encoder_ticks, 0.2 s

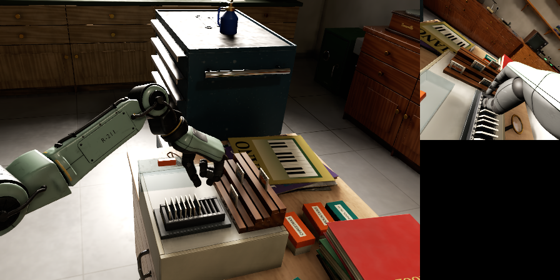R joints -41 12 94 -26 -76 41, 560 320 212, 4 0 -100, 100 -2 4, 2, tips 20 41 148, 22 72 150, 8 54 80, -13 50 72. Torso joints 672. Base. Camera 416 -412 771, 18 84 -51, 98 -16 7
1579,2187,3118,1750,1178,2520,2,20,41,148,22,72,150,8,54,80,-13,50,72,672,0,0,2048

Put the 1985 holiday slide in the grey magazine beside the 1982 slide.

1554,2253,3020,1727,1207,2561,3,20,40,149,22,72,150,8,53,87,-13,49,78,672,0,0,2048
